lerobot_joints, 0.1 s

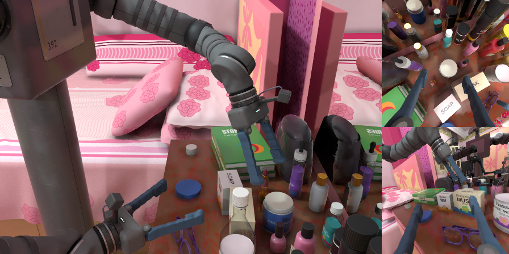R joints 23 62 -84 107 45 46 151, 410 -147 100, 65 76 0, 76 -65 1, 124. L joints 65 17 -79 91 -158 89 20, 599 -41 142, 39 -20 -90, -46 -89 0, 94. Camera 566 -723 598, -19 87 -46, 98 21 -1
{"right_j1.pos": 22.6, "right_j2.pos": 61.9, "right_j3.pos": -84.0, "right_j4.pos": 107.1, "right_j5.pos": 45.1, "right_j6.pos": 45.9, "right_j7.pos": 151.2, "right_grip.pos": 100, "left_j1.pos": 65.3, "left_j2.pos": 16.5, "left_j3.pos": -79.5, "left_j4.pos": 90.8, "left_j5.pos": -158.1, "left_j6.pos": 88.8, "left_j7.pos": 19.7, "left_grip.pos": 76}

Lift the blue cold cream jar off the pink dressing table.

{"right_j1.pos": 22.7, "right_j2.pos": 62.0, "right_j3.pos": -84.1, "right_j4.pos": 107.1, "right_j5.pos": 45.0, "right_j6.pos": 45.9, "right_j7.pos": 151.3, "right_grip.pos": 100, "left_j1.pos": 66.6, "left_j2.pos": 12.6, "left_j3.pos": -85.1, "left_j4.pos": 81.1, "left_j5.pos": -153.0, "left_j6.pos": 79.9, "left_j7.pos": 22.7, "left_grip.pos": 76}
